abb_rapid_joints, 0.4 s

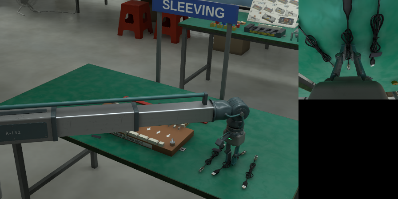R joints 13 89 254 255 0 -89 145, 994 -218 16, 0 0 -100, -38 93 0, 13. Torso joints 546. Base. Camera 186 -1218 903, 37 81 -45, 91 -41 1
MoveAbsJ [13.0,89.3,253.5,254.7,-0.1,-89.1,145.0], vmax, fine, tool0;
g_MoveTo 12.8;
Set_torso [546.1];
Set_base [0.0,0.0,0.0];

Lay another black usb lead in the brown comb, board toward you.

MoveAbsJ [12.7,90.3,250.8,252.0,-0.1,-90.1,141.7], vmax, fine, tool0;
g_MoveTo 0.0;
